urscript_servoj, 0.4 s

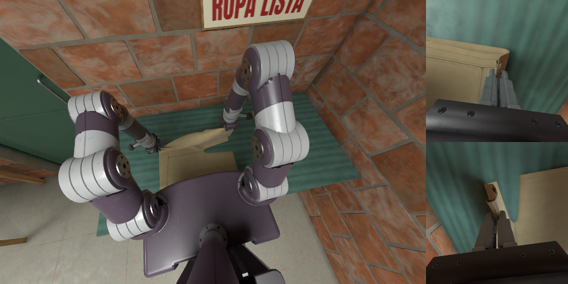R joints 0 18 28 115 -2 11 -85, 405 -191 993, 15 -1 -99, -99 5 -15, 10. L joints 5 28 45 94 19 4 -117, 424 216 892, 15 -1 -99, 99 -5 15, 7. Torso joints 797. Base. Camera 6 -15 1653, 45 -11 -89, -24 -97 0
servoj([0.0019, 0.3095, 0.4803, 2.0099, -0.0379, 0.1894, -1.4902]) # right
rq_move(228) # right
servoj([0.0865, 0.4967, 0.7924, 1.6406, 0.3360, 0.0641, -2.0379]) # left
rq_move(235) # left
set_torso([0.797])
set_base([0.000, 0.000, 0.0000])

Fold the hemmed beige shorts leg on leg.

servoj([0.0023, 0.3230, 0.4776, 1.9946, -0.0434, 0.1941, -1.4855]) # right
rq_move(240) # right
servoj([0.0859, 0.5251, 0.7626, 1.6422, 0.3192, 0.0672, -2.0206]) # left
rq_move(233) # left
set_base([-0.099, 0.004, 0.0000])
